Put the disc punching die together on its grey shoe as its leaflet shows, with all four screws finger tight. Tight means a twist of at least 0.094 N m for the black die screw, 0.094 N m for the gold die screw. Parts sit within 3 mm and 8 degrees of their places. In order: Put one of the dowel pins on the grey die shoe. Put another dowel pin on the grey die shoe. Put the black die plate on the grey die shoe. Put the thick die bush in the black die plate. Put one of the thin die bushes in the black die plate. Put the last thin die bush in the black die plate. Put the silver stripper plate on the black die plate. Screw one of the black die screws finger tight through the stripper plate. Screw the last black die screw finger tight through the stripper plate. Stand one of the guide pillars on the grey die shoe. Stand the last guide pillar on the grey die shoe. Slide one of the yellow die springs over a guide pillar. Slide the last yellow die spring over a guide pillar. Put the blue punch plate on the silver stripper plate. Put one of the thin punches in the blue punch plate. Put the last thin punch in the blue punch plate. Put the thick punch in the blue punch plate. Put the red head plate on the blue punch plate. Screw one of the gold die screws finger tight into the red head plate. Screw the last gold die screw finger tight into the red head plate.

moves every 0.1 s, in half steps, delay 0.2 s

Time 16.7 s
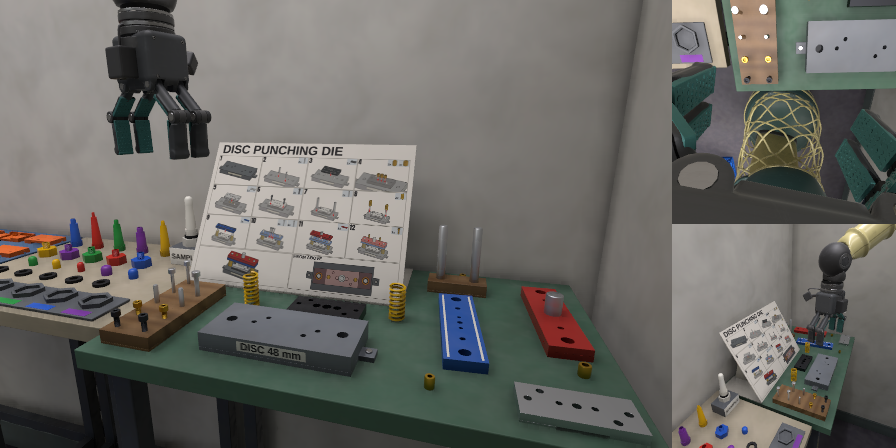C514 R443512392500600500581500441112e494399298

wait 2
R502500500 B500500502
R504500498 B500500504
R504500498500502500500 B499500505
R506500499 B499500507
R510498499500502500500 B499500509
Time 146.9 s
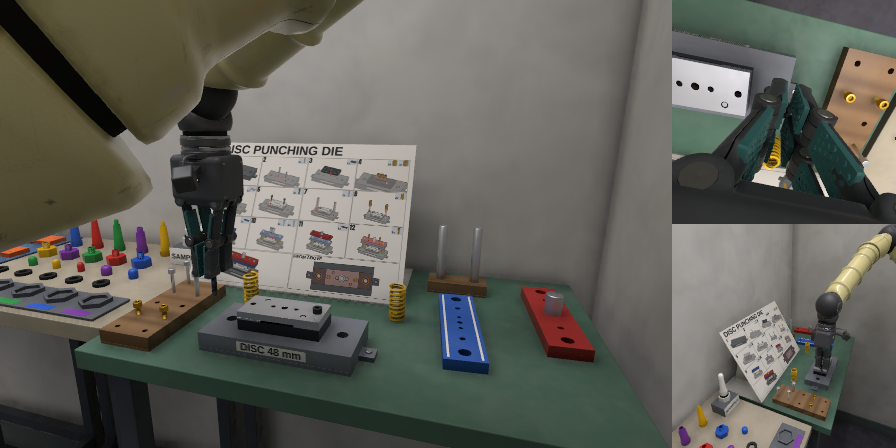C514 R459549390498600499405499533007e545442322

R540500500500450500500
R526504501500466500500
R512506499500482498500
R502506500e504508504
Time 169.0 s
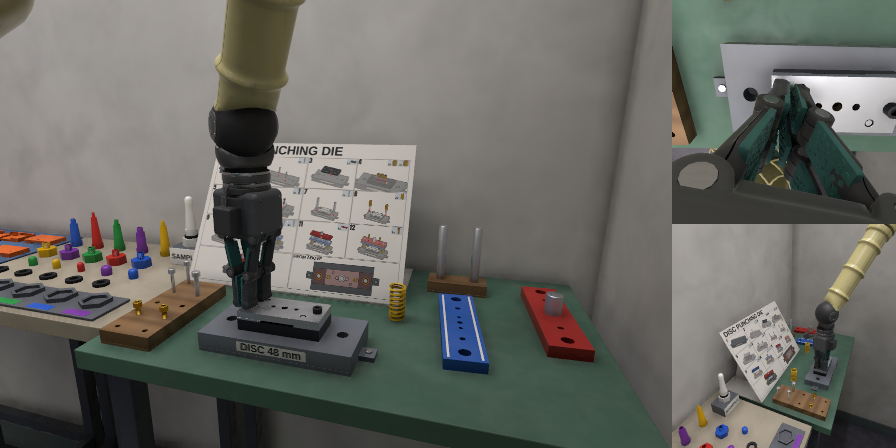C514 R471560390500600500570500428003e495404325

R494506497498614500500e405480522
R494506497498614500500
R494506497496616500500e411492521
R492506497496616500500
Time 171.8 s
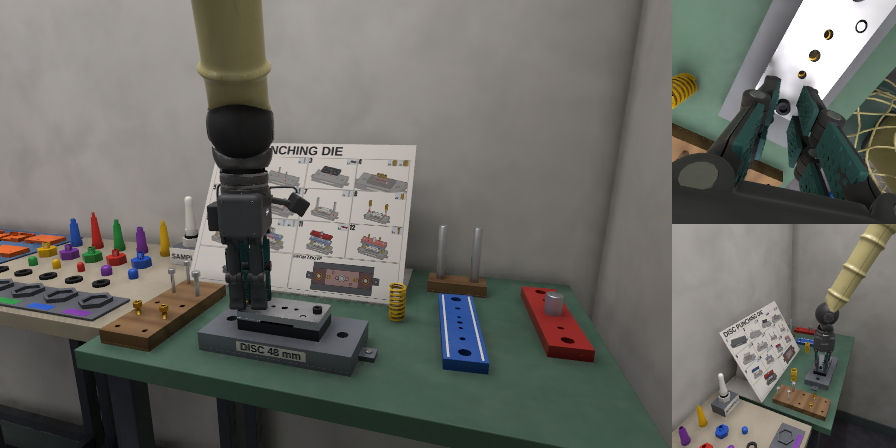C514 R471560390500600500505500400019e472398330

R500502500500386502500
R500502500500386502500e602534489
R500502500500384500500e604542487
R500500500500384500500
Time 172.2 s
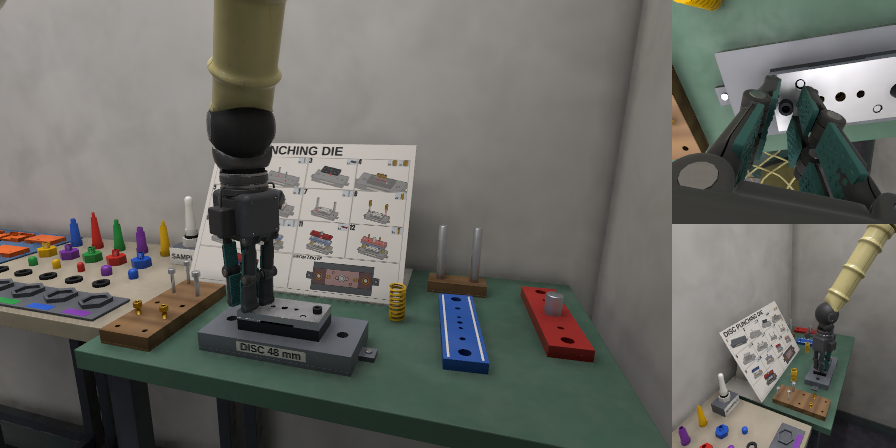C514 R471560390500600500580500440019e492403326

R500500502500384500500
R500500502502384500500e596558488
R500500500500384500500
R502500500500384500500
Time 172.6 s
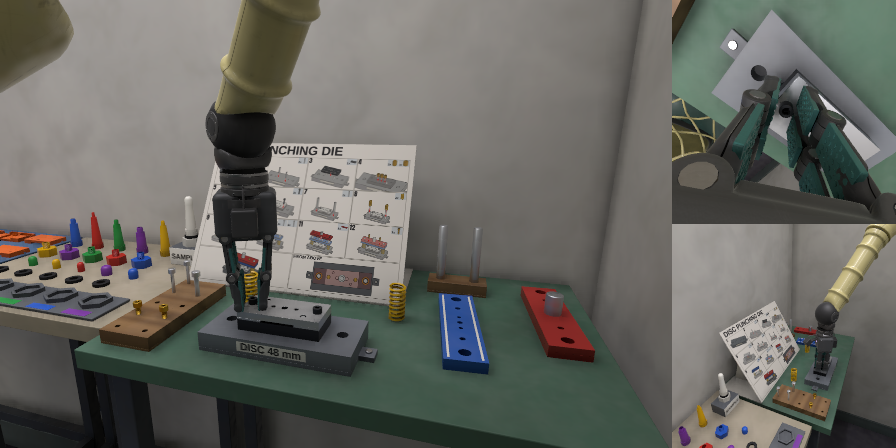C514 R471560390500600500594500533019e519415322

R500500502500388500500e574560490
R498500500500390500500
R500500500500388500500
R500500500500390500500e551552495
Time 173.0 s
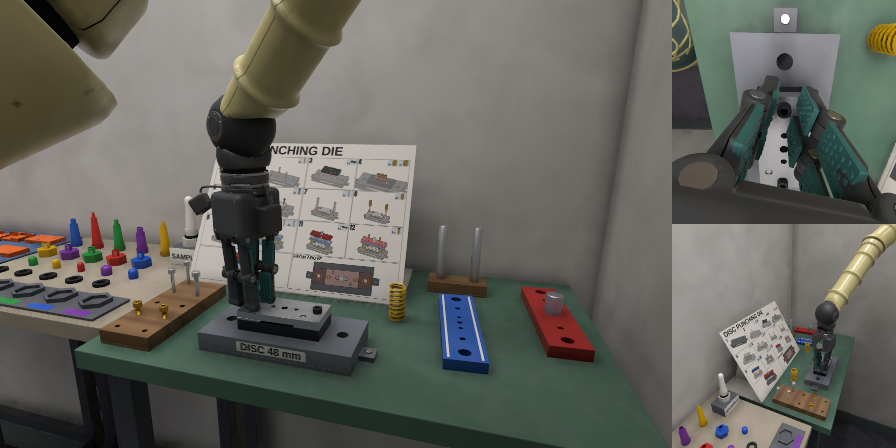C514 R471560390500600500546500589019e531425321

R498500500500392500500
R500500500500394500500e541548496
R500500500500396500500
R498500500500394500500
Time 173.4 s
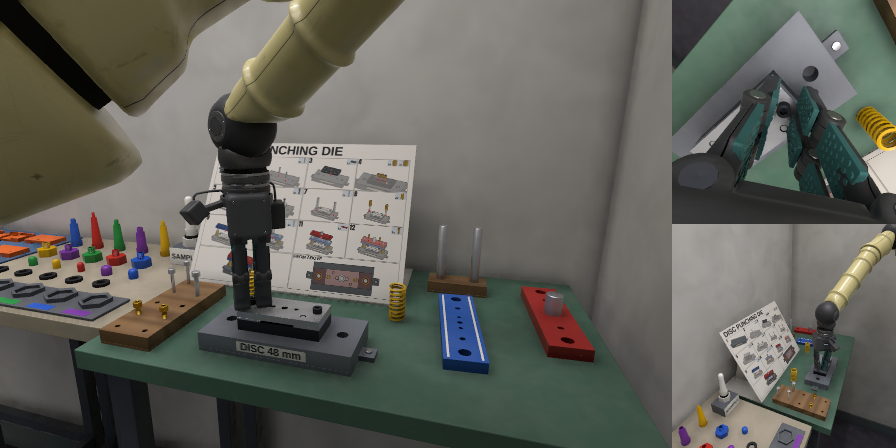C514 R471560390500600500466500594019e542436319

R498498500500394500500e528538497
R500500500500394500500
R500500500500394500500e524536499
R498500500500394500500
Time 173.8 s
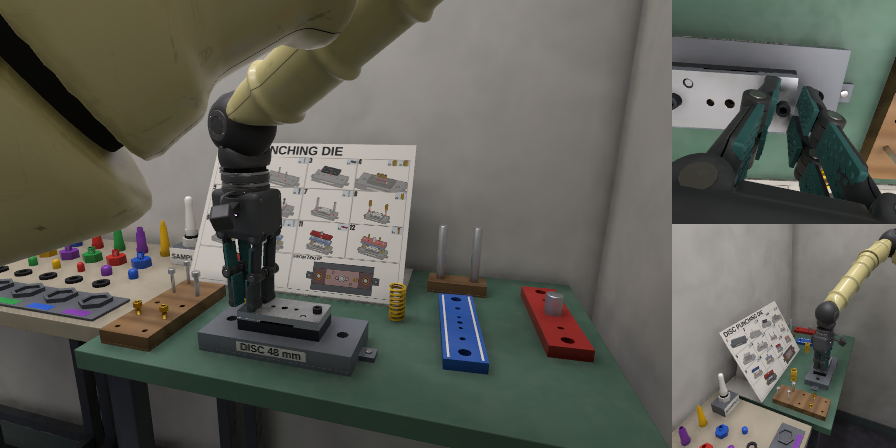C514 R471560390500600500409500542019e549445319

R498500500500398500500
R500500500500416500500e514524498
R500500500500438500481
R500500500500464500500
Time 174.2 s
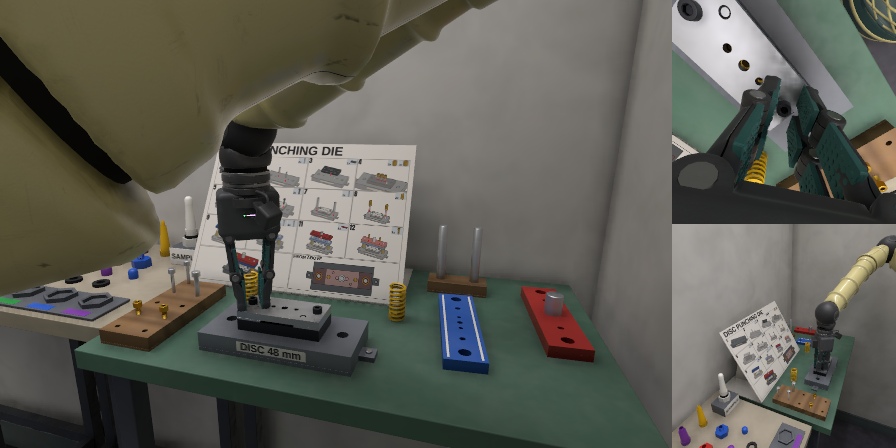C514 R471560390500600499408499461019e553452319

hold
hold
hold
hold
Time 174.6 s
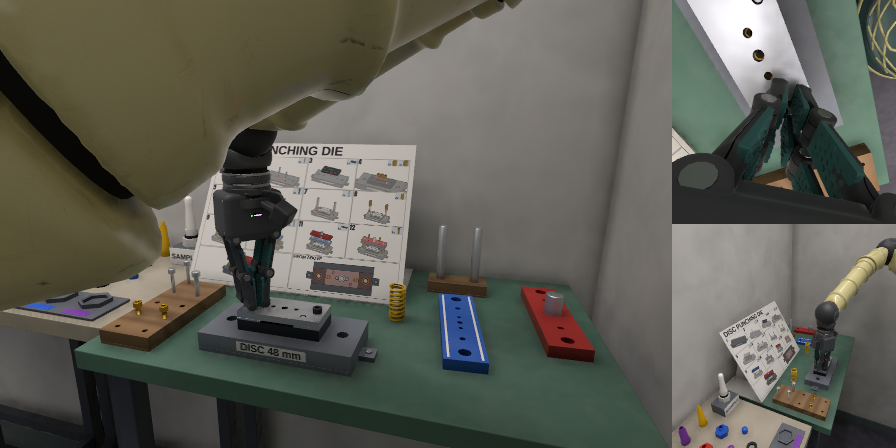C514 R471561390500600499415499447006e554454318

R500498500500524500500
R500498500500552500500e494490499
R500498500500578500500
R500500500500596500500e486476500
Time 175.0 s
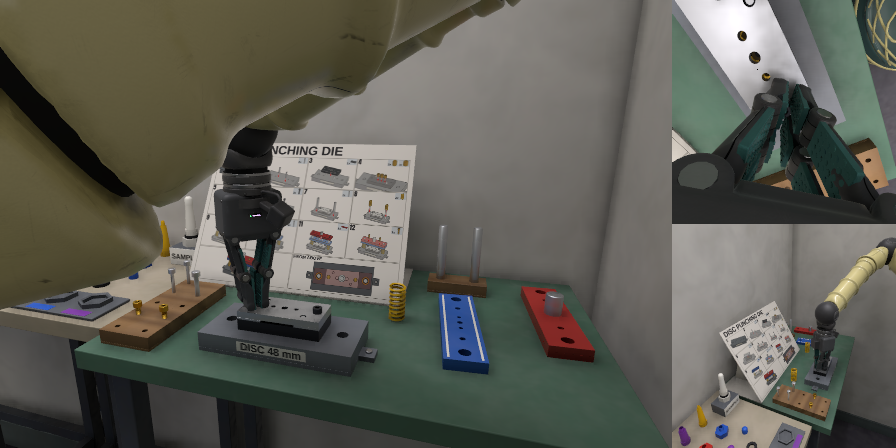C514 R471561390499600499409499458006e554453318

R498500500500604500500
R498500500500606500500e480468502
R498500500498604500500
R498500500498606500500e475464503
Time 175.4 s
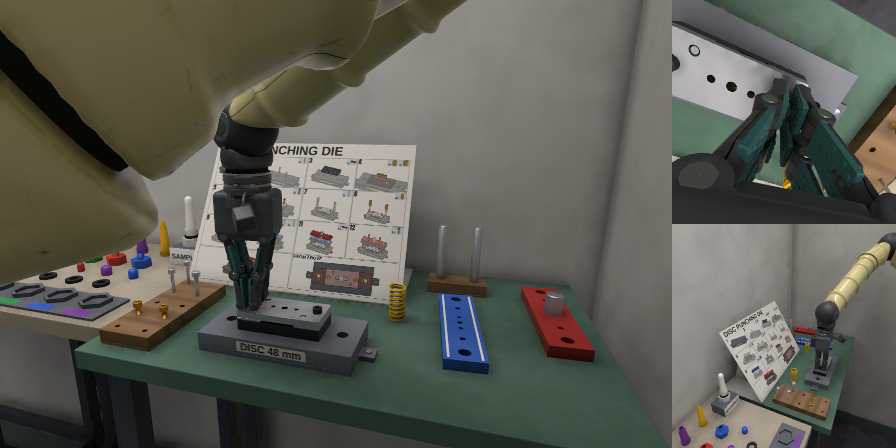C514 R471561390499600500407499537005e550447318

R498500500500606500500
R498500500500606498500e469462505
R498500500498606500500
R498500500498608500500
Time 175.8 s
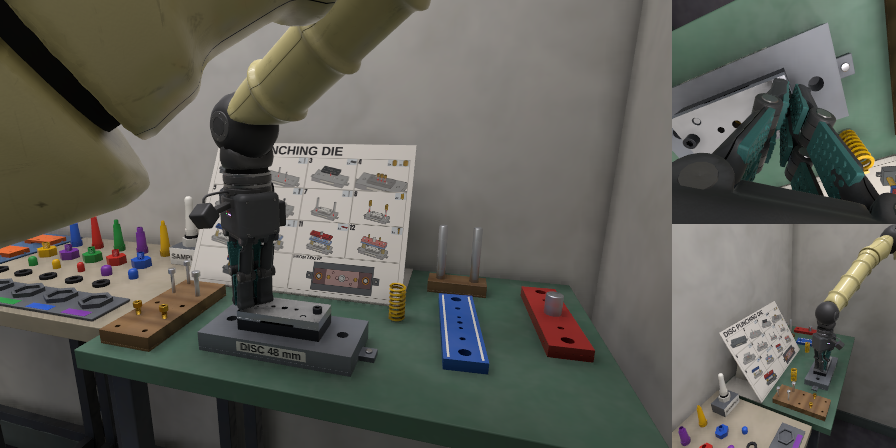C514 R471561390499600500461500592005e544439319

R498500500500610500500e453450507
R498500500500610498500
R498502500500610500500e445448508
R496502500500612500500
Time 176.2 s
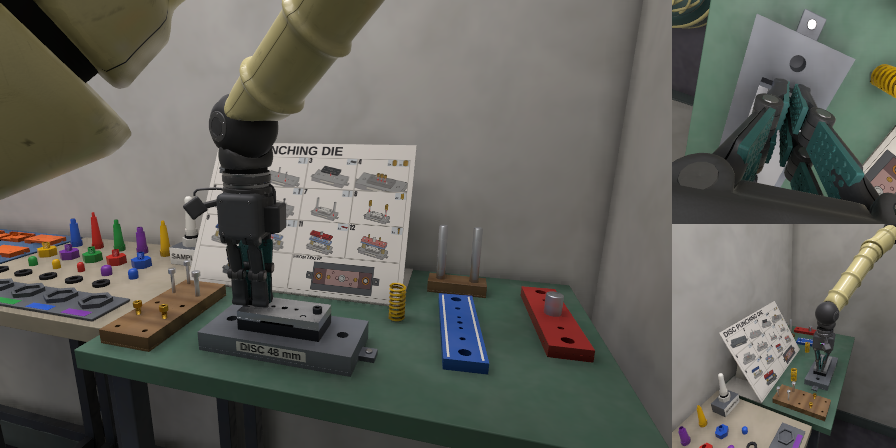C514 R471560390499600500531500595005e538431320

R496502500498616500500e428444510
R496502500498616500500
R496502500498614500500e414446515
R496502498498616500500
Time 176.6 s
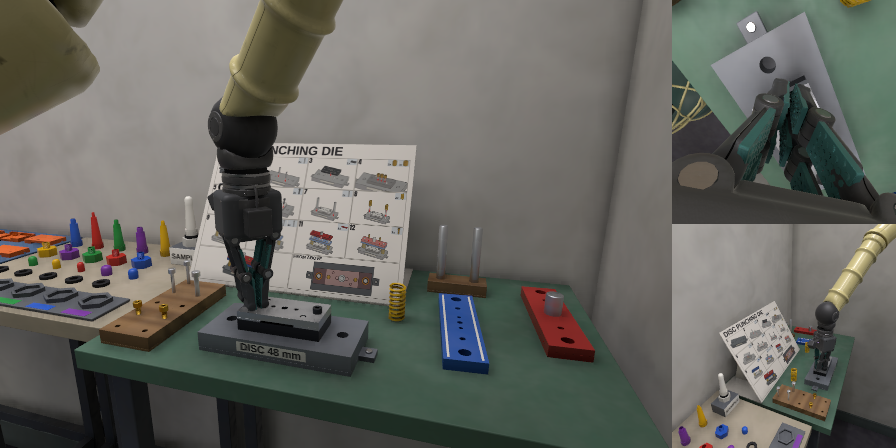C514 R471560390500600500592500538004e524419321

R496502498498618500500e402450517
R496504498498616498500e399458519
R494504497498616498500
R494504497498614500500
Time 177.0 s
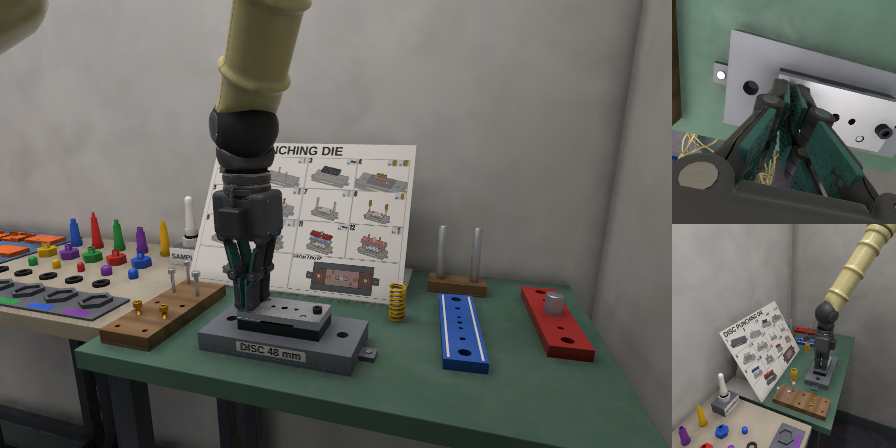C514 R471560390499600500589500454004e505407324

R494504497498616500500e401474519
R494504497498616498500e407482520
R494504497498616498500
R494504497498618500500
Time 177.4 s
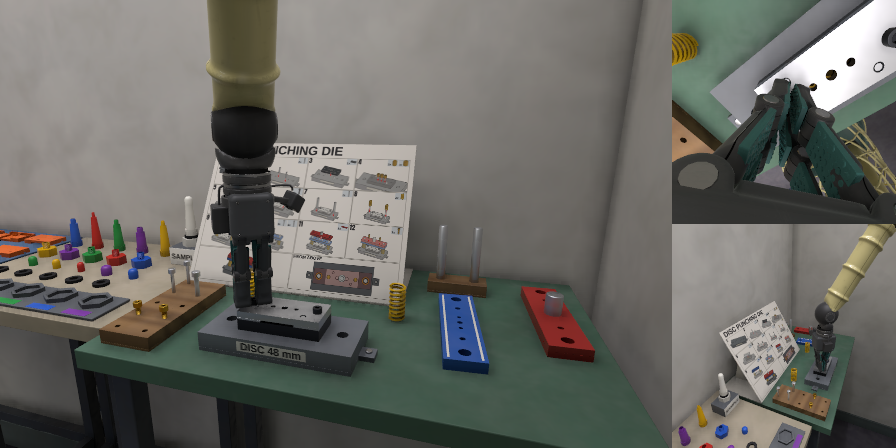C514 R471560390500600500523500403004e484400328

R492506497498616500500
R498500500500496500500e504500498
R498500500500446500500
R500500500
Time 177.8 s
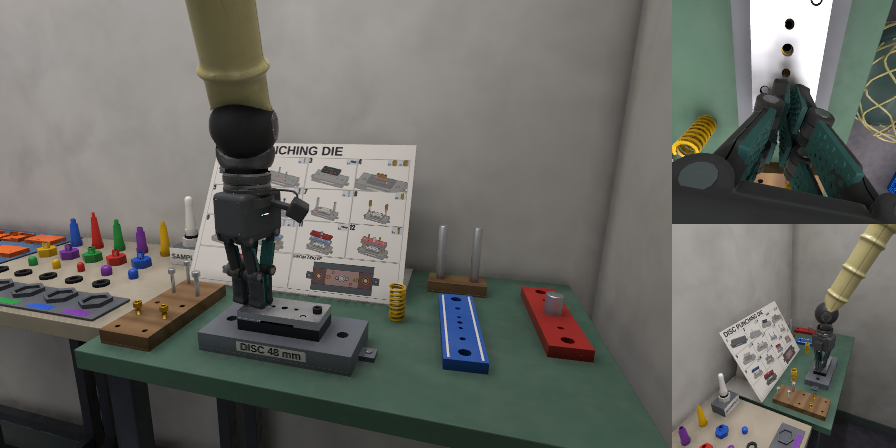C514 R472560390500600500448500414004e465398331

hold
hold
R498500500500510500500
R498500500500520500500
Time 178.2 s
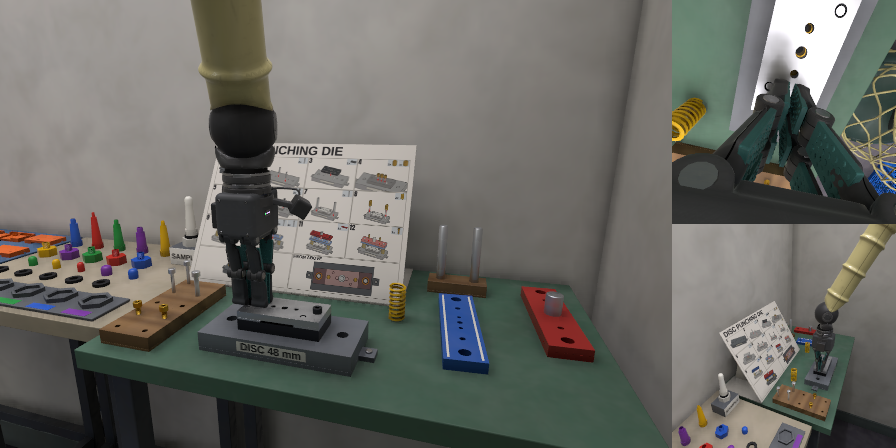C514 R472560390500600500469500405004e470398330

R498500500500524500500
R498500500500524500500
R498502500500520500500
R498502500500516500500
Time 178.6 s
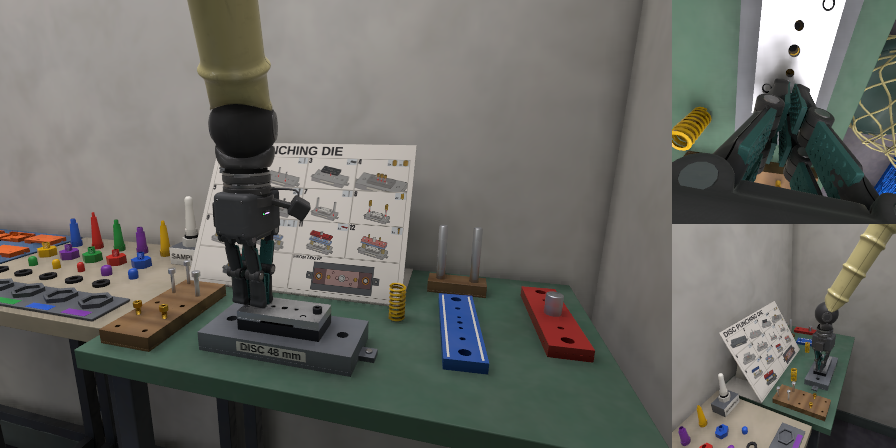C514 R472560390500600500456500410003e467398330

hold
hold
R500500500500500500500
hold
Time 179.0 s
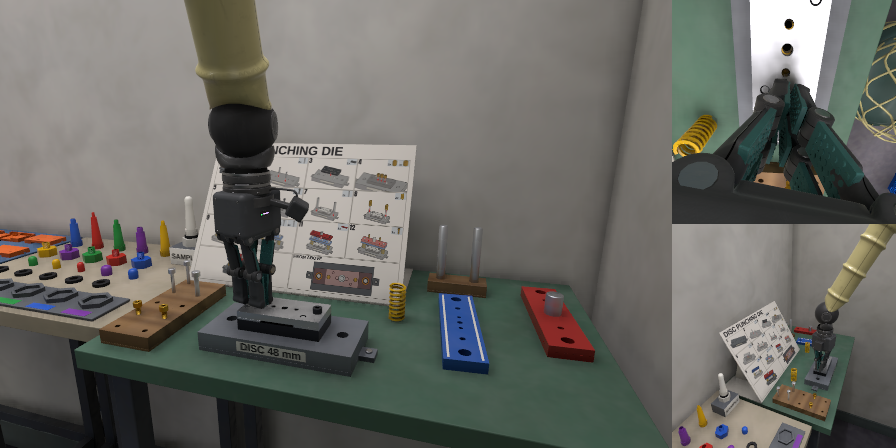C514 R472560390500600500449500414004e464398331

hold
hold
R500500500
hold
hold
hold
R500500500500500500514
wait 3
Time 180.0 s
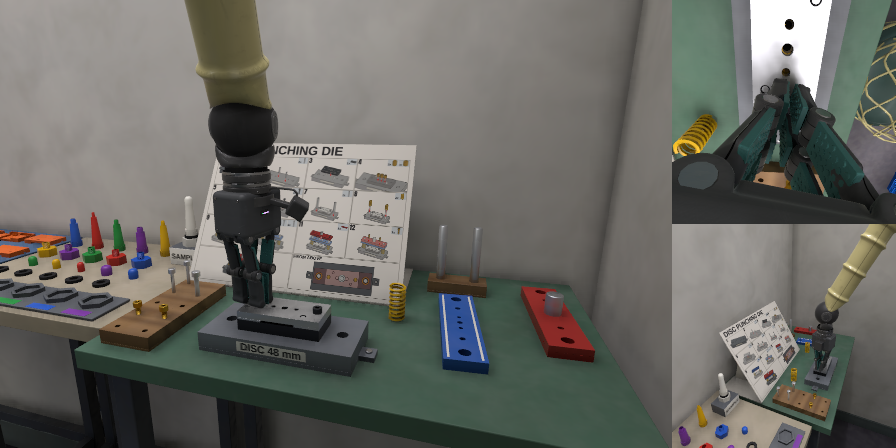C514 R472559390500600500449500414012e464397330

hold
hold
R498488500
R500478500500502500500
R508464501
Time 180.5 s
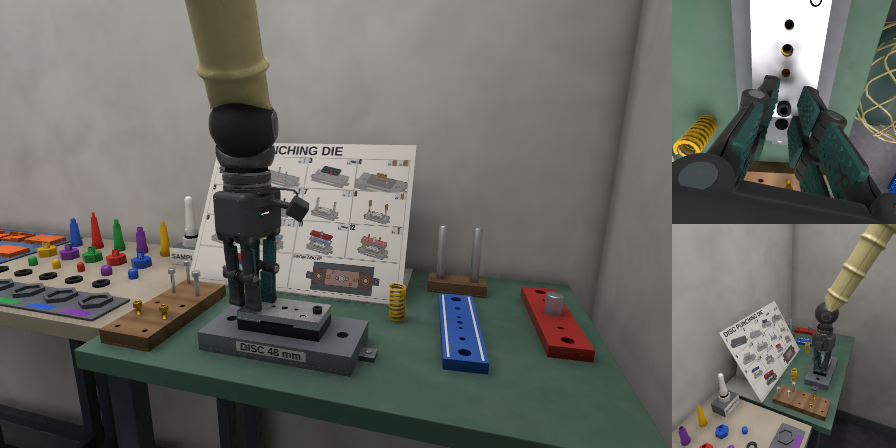C514 R472559390500600500449500414020e464397330

R519458506500500500514
R543468515500496500500
R564482521500494500500
R584488525498494500500e563510497
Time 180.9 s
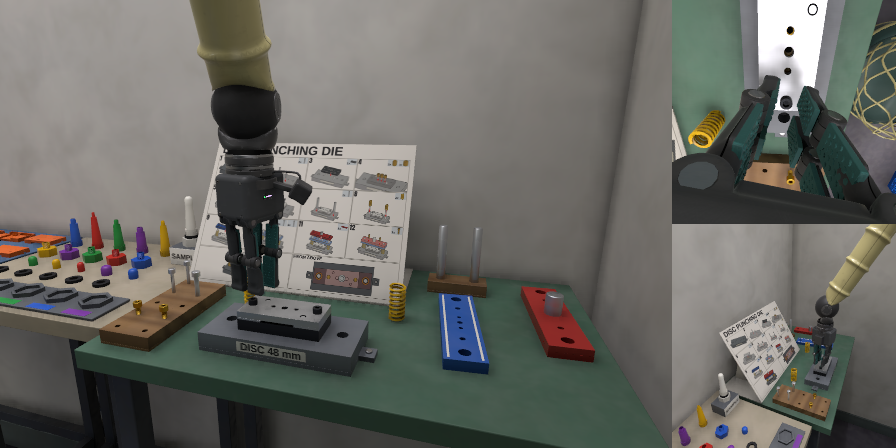C514 R473553391500600500448500414023e465395325

R597486529500494500500
R603484531500494500500
R601486533500492498500
R599486535500492498500e560520503
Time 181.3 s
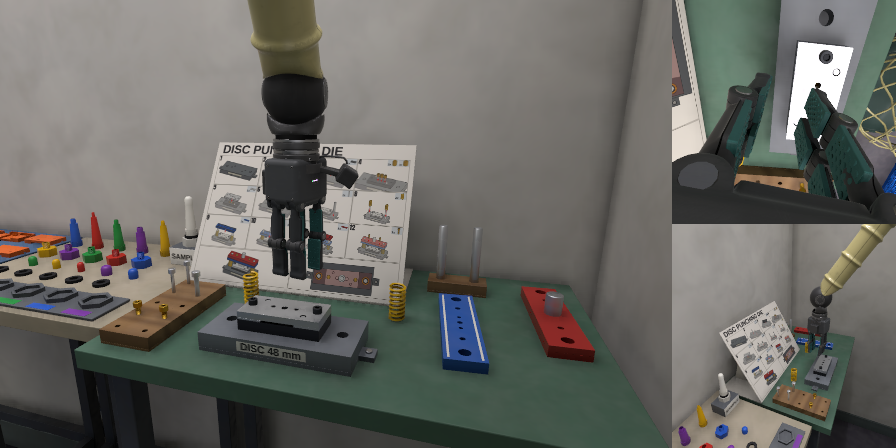C514 R491549396499600500452500412034e477396323

R599486537500492498500e564524503
R598486541500494498500
R598486545500494498500
R593484548500492500500
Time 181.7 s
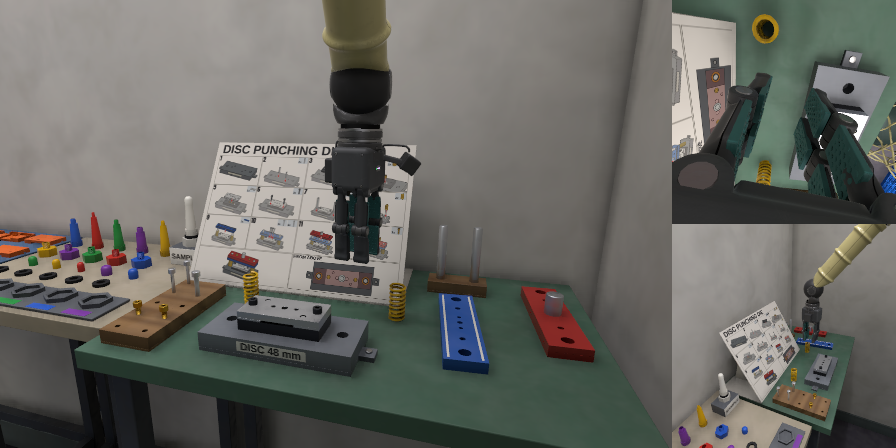C514 R512546403499600500457499410034e492401323

R591484550500492500500e557536514
R593486552502494498500e553538516
R593486552502494498500e548540519
R589486552500492498500e546542523
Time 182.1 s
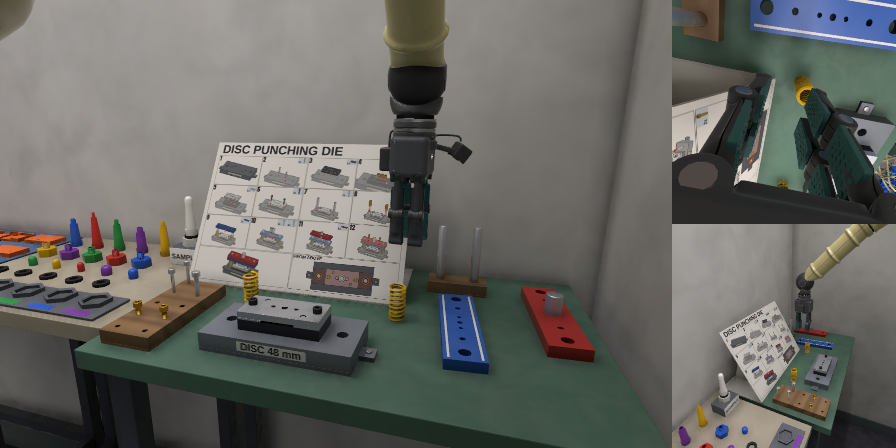C514 R536543414499600499463499407034e507410327

R587486552500492498500e544544525
R579488547500494498500
R568490538502496500500
R545494527502496498500
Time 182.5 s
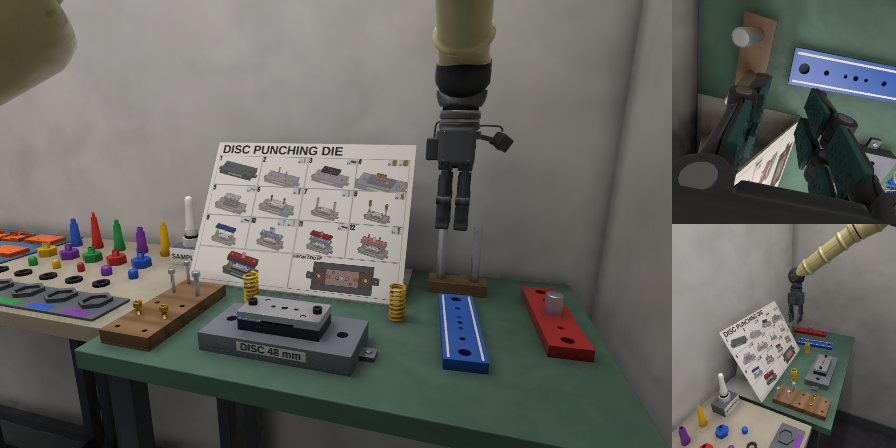C514 R554540424499600499467499405034e515418330

R525502515
R509506507
R502506504
R498504500500500500500
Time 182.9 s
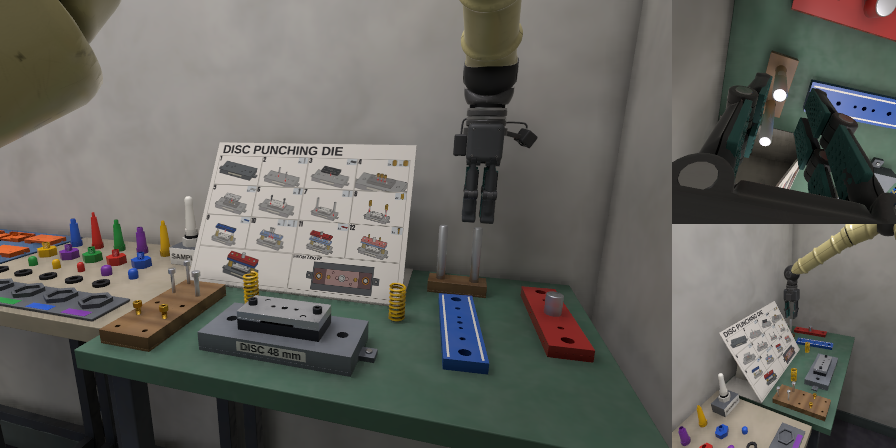C514 R565540430499600499470499405034e520424334

hold
R498498500
hold
R498500500
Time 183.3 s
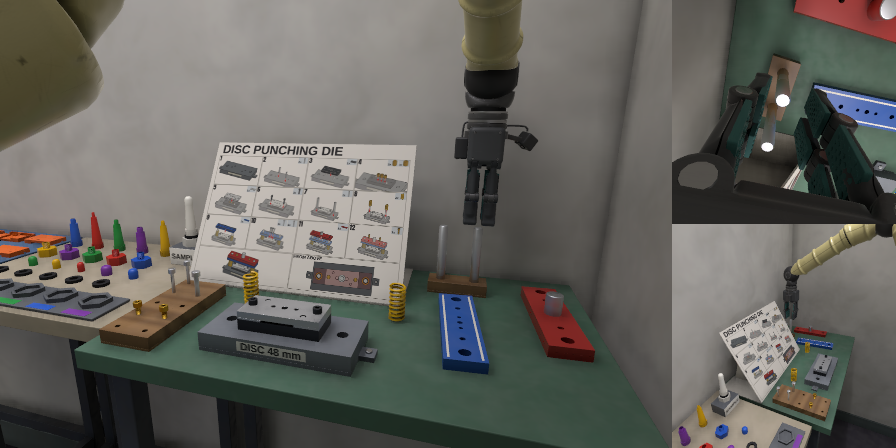C514 R565541430500600499470499405034e520425335

R500510500
R500520502502500498500
R500534502
R500542500e511518509
R500540500
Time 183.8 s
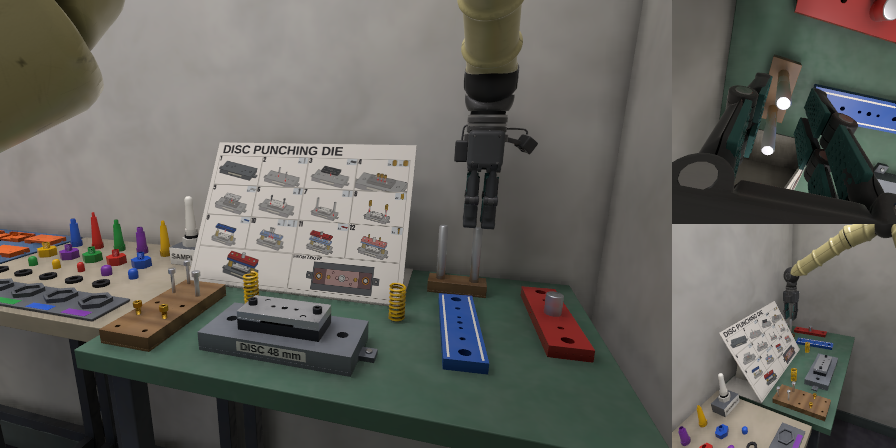C514 R565543430500600500470500405034e520425336

R500530500
R498518500
R496508500
R498502498
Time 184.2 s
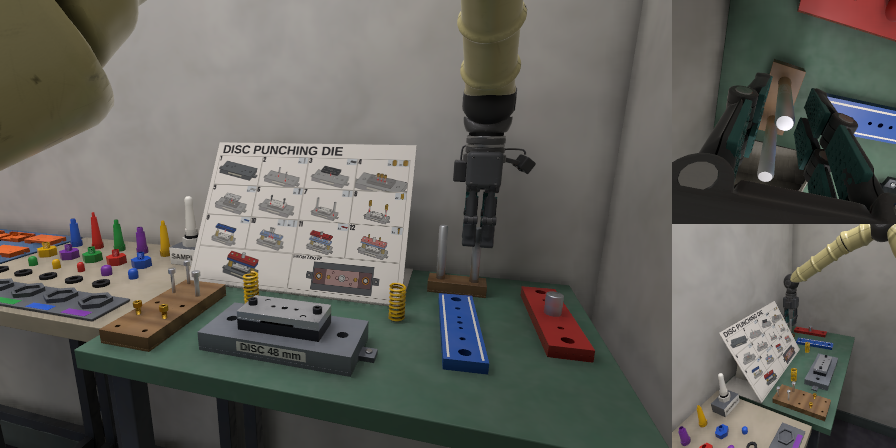C514 R566552430500600500470500405034e522429338

hold
hold
hold
R498498500500500500466
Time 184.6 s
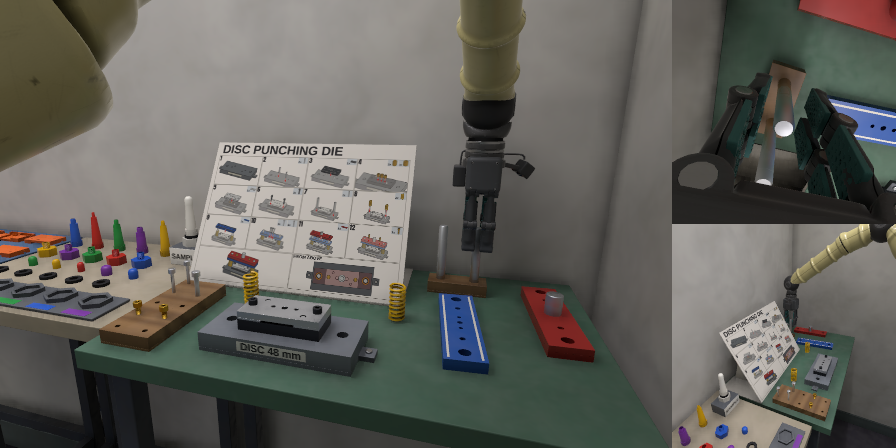C514 R566553430500600500470500405034e522429338

hold
hold
hold
hold
hold
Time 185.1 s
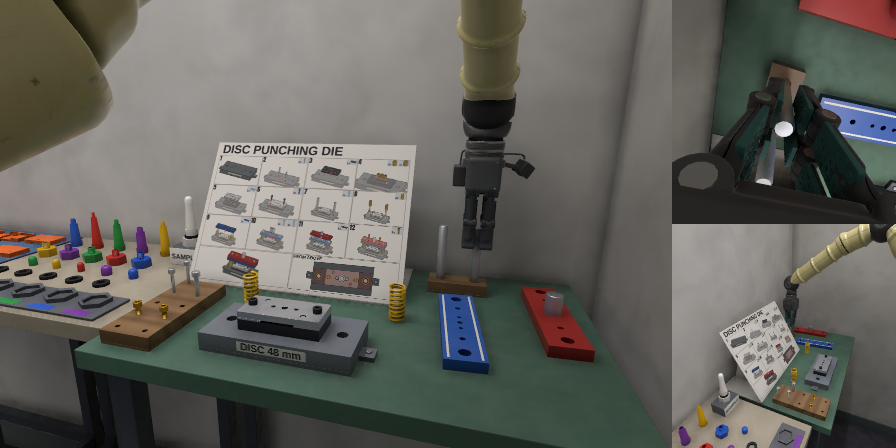C514 R566552430500600500470500405011e522429338

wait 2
R498486500
R498472500
R498452500
R494440497
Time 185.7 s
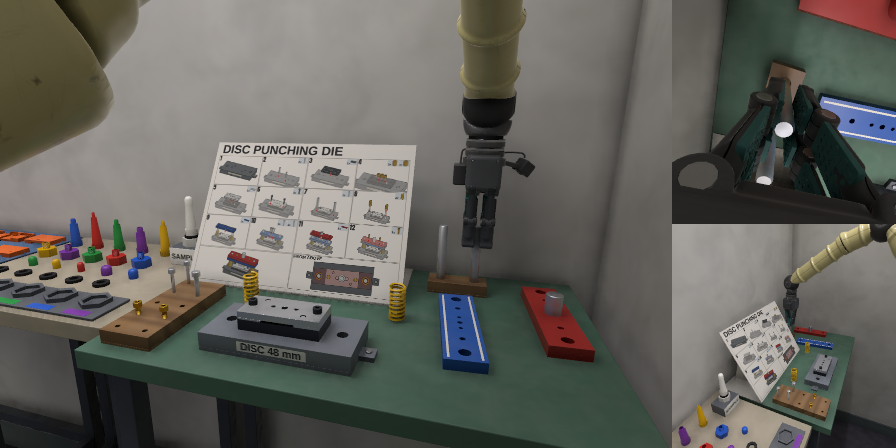C514 R566551430500600500470500405011e522429338

R483438490e487468474
R466446482e481462470
R443464472e471456471
R422480463e461452470
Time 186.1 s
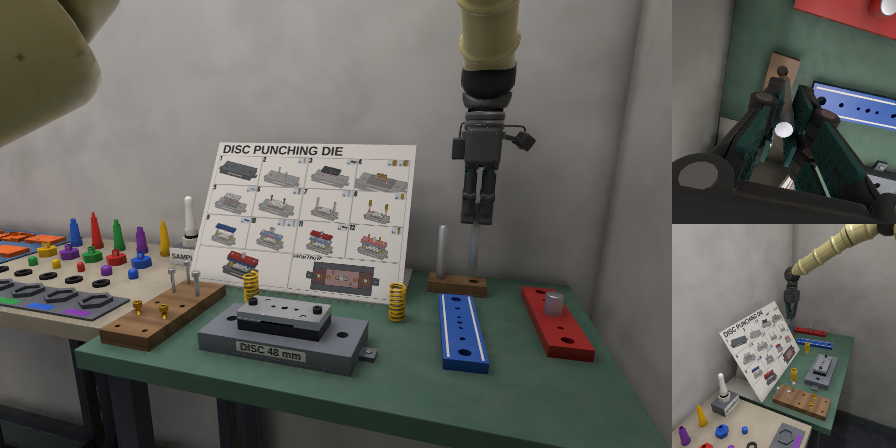C514 R563539429500600501470501405011e519424334

R410490456e457452469
R404492453e453452469
R403492451e451452469
R403492451e453456469
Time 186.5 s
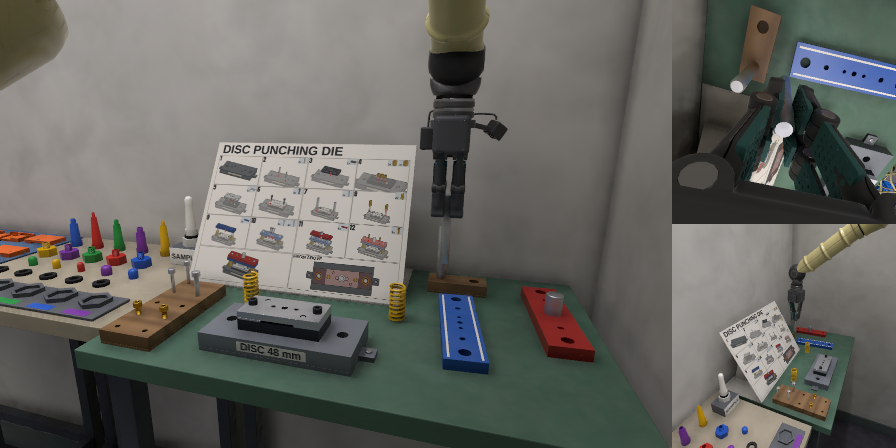C514 R546536421501600501470501405011e511413327

R403492453e451460471
R403492453e447462472
R400492455e447464472
R400492459e446468476
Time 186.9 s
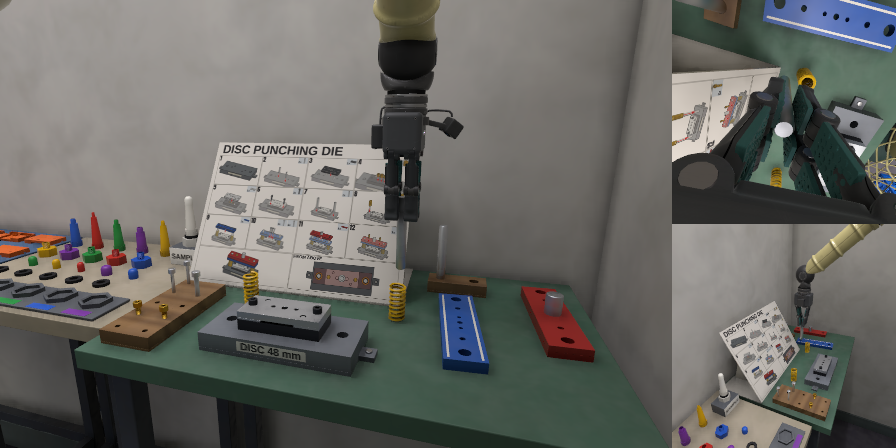C514 R525535411501600501470501405011e500403321

R399494465e444472480
R399494469e444476482
R397494471e443478484
R396492473e443478484
